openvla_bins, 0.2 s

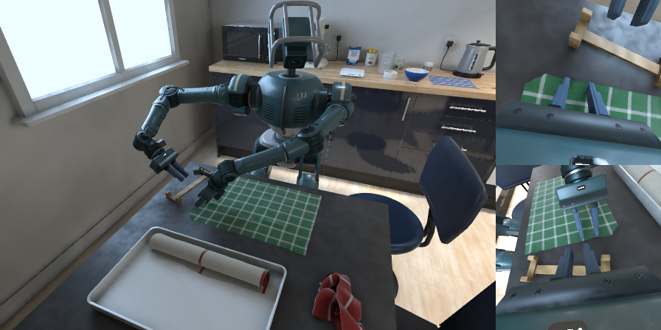R -253 45 1078, 75 66 5, -38 49 -78, 20. L -182 138 1063, -55 57 61, 37 -49 79, 32. Base. Camera 705, 0 -84 -54

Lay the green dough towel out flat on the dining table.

128 128 128 128 128 128 46 130 127 132 128 128 128 52 128 128 128
